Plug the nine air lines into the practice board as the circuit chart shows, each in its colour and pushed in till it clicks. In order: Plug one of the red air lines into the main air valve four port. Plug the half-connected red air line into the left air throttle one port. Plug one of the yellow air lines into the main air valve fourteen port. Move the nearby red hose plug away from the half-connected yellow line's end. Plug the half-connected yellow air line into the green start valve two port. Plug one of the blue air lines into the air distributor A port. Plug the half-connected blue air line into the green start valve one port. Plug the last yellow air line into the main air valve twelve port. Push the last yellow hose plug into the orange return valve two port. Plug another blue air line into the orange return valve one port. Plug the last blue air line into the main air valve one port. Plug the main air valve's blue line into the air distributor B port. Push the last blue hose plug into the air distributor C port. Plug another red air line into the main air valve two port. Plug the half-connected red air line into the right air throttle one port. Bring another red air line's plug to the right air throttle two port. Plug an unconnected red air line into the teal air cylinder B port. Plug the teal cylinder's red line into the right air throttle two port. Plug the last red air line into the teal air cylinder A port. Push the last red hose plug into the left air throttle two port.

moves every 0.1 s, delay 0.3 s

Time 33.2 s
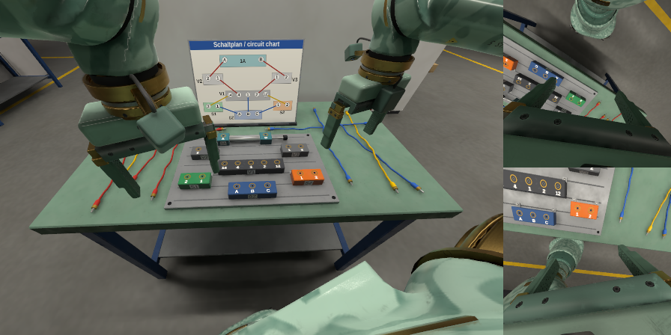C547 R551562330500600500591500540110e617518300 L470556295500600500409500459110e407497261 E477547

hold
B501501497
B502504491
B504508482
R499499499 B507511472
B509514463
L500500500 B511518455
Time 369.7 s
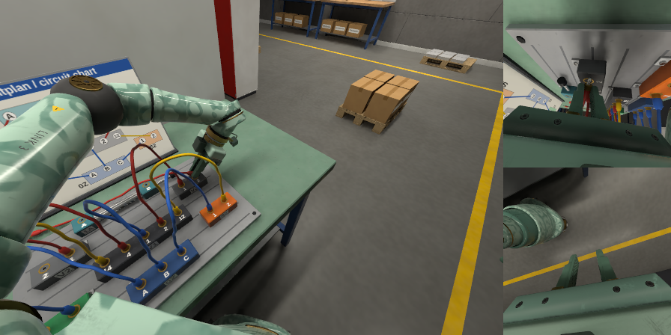C547 R611582277500600500580500560034e637537210 L452608344443576469549500413013e432537321 E512547

hold
L501502499
L501502498
L502502497
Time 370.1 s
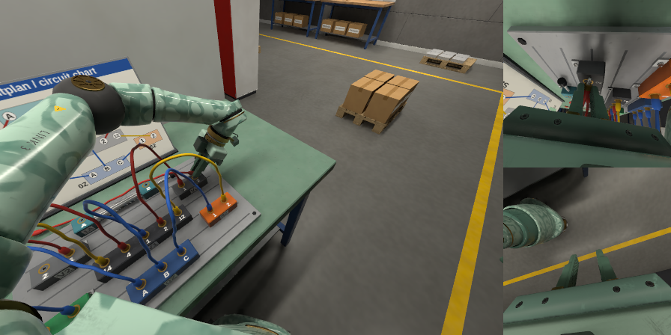C547 R611582277500600500580500560034e637537210 L453608344443576469549500413013e432537320 E512547

L502502496
hold
L499502497
L499502496
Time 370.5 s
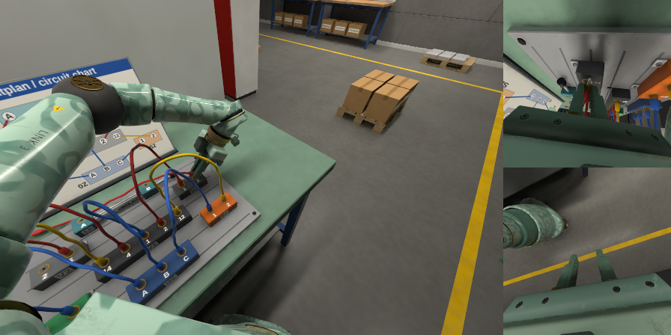C547 R611582277500600500580500560034e637537209 L453608343443576469548501412013e432537320 E512547

L498502496
hold
L497502498
L498503498
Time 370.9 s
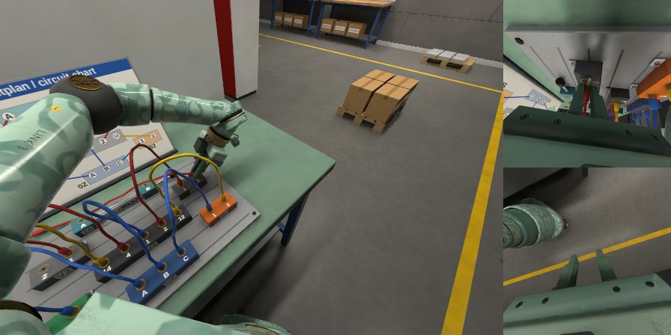C547 R611582277500600500580500560034e637537209 L453608342444577469548500412013e431537320 E512547

L499503499
L500503500
hold
hold
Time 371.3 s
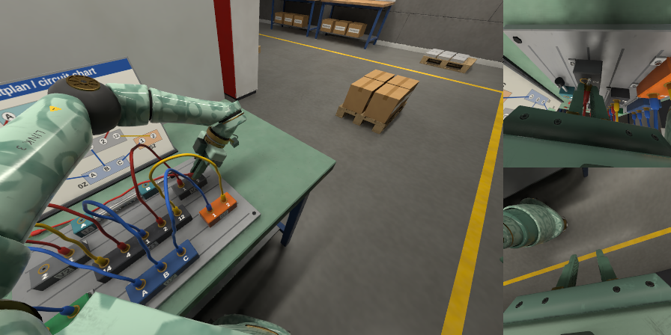C547 R611582277500600500580500560034e637537209 L453609342444577469548500412013e431537320 E512547

hold
L499503499
hold
hold
L499502499
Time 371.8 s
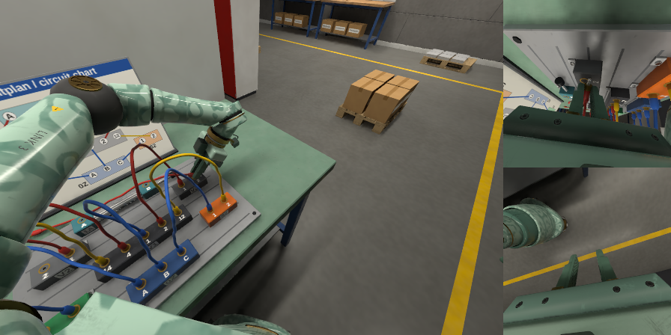C547 R611582277500600500580500560034e637537210 L453609342443576469548500413013e431537320 E512547

L498502499
hold
L497502499
L496502498
L495503499
